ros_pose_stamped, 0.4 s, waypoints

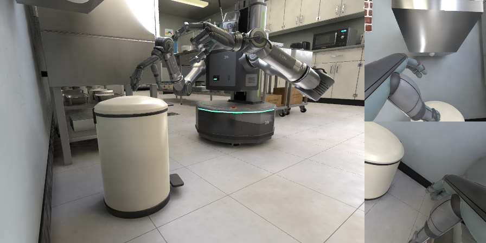R 726 73 412, 0 0 -100, 100 0 0, 114, tips 18 -13 147, 25 124 148, 5 125 149, -15 125 145, -33 123 122. L 725 423 544, 64 -57 -51, -72 -21 -66, 94, tips 18 0 148, 28 -112 149, 8 -112 149, -12 -48 78, -25 -46 71. Camera 1123 1018 440, -53 -82 -21, -84 54 -2
right_pose: {position: {x: 0.7261, y: 0.0726, z: 0.4118}, orientation: {x: 0.707, y: 0.707, z: -0.001, w: 0.000}}
right_gripper: {position: 0.1142}
right_thumb: {thumb_x: 0.0177, thumb_y: -0.0126, thumb_z: 0.1470}
right_index: {index_x: 0.0251, index_y: 0.1241, index_z: 0.1484}
right_middle: {middle_x: 0.0047, middle_y: 0.1246, middle_z: 0.1491}
right_ring: {ring_x: -0.0149, ring_y: 0.1251, ring_z: 0.1447}
right_little: {little_x: -0.0334, little_y: 0.1230, little_z: 0.1224}
left_pose: {position: {x: 0.7247, y: 0.4234, z: 0.5439}, orientation: {x: -0.604, y: 0.627, z: -0.491, w: 0.037}}
left_gripper: {position: 0.0940}
left_thumb: {thumb_x: 0.0177, thumb_y: 0.0002, thumb_z: 0.1481}
left_index: {index_x: 0.0285, index_y: -0.1115, index_z: 0.1494}
left_middle: {middle_x: 0.0080, middle_y: -0.1116, middle_z: 0.1489}
left_ring: {ring_x: -0.0117, ring_y: -0.0479, ring_z: 0.0784}
left_little: {little_x: -0.0254, little_y: -0.0464, little_z: 0.0708}

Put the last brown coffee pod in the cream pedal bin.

finished: true
